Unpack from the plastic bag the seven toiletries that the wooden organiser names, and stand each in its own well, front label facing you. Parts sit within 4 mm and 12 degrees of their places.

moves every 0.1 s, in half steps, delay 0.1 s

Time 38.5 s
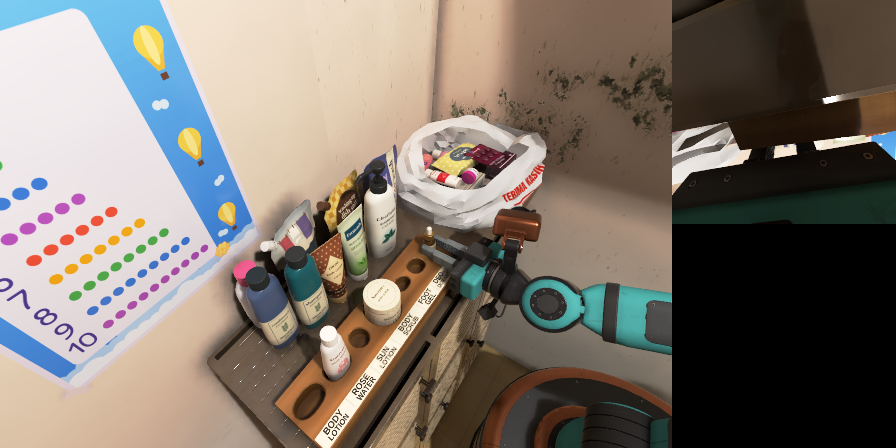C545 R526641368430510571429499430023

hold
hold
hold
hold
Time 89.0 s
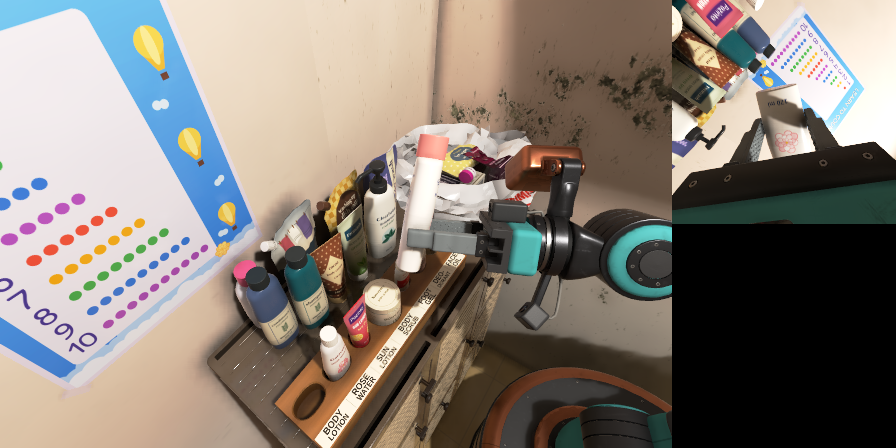C545 R508584323403497523482445418055

R430514416521508509500
R429524424522516501500
R423542434523524490500
R416560442526534481500
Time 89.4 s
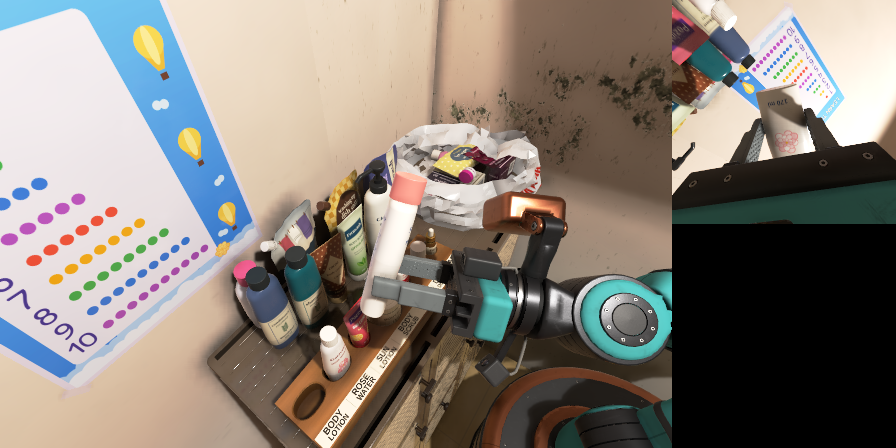C545 R497586310404487526483455412055

R409584453530542468500
R406604464531548458500
R409616472529546450500
R415622476528544448500
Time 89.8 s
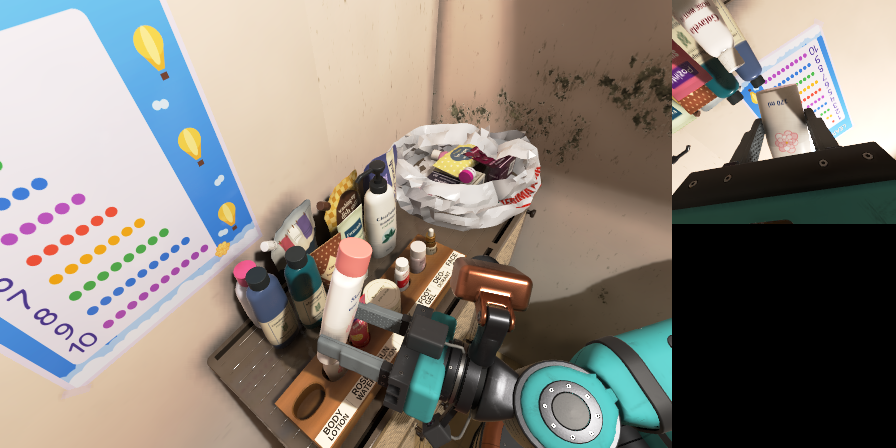C545 R482599302411495545457474413055

R435614482522534457500
R455604488515522471500
R476586492506510486500
R489572497
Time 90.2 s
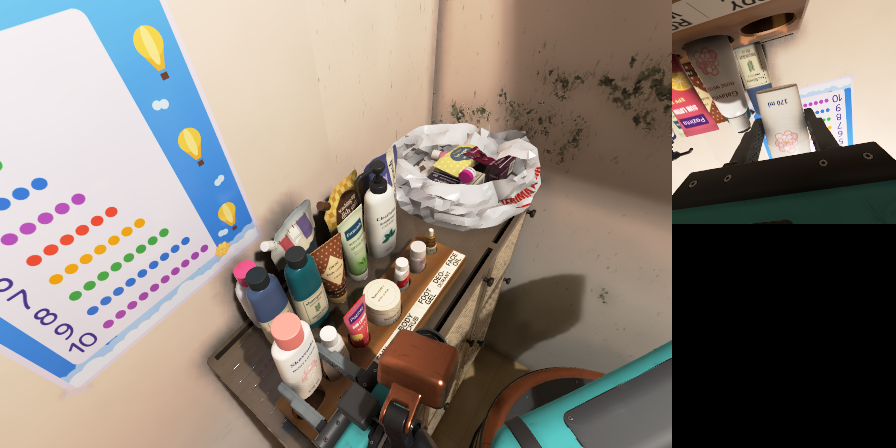C545 R469619298424509564436500423055

R497558499
R500546500
R503538501500500500500
R503536501
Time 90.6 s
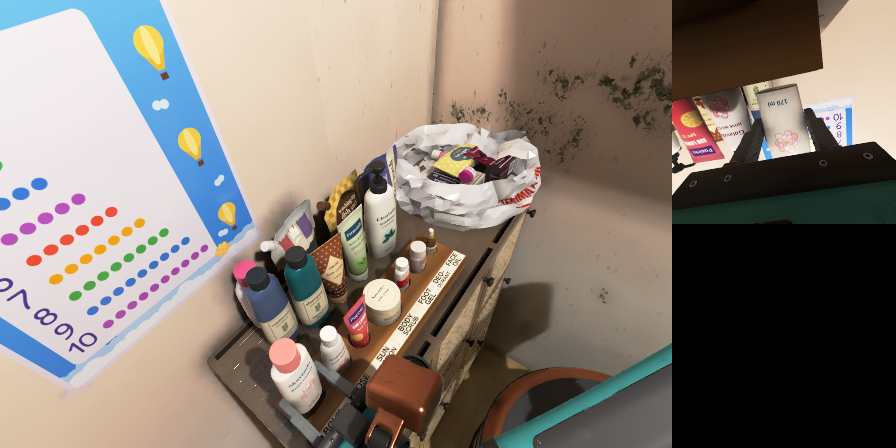C545 R468630298425511565435502424055

R503538501
R502538499
R502530499
R503516501
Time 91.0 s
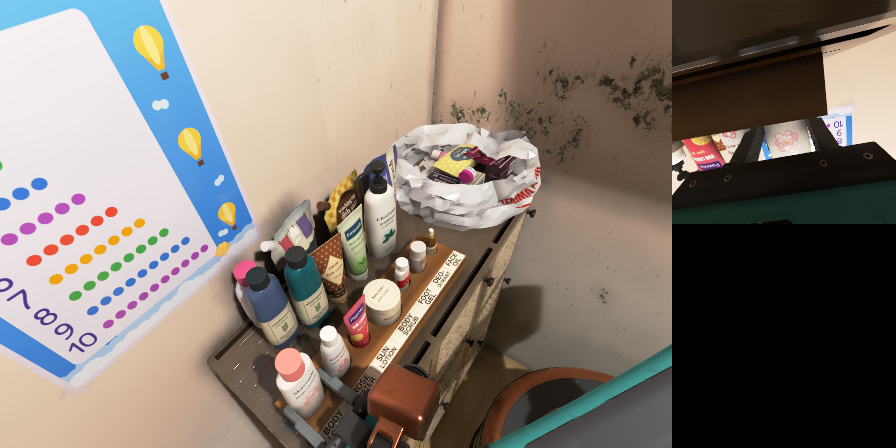C545 R468637298425511565435503424055

hold
R503500501
hold
hold
R503500501502500499510
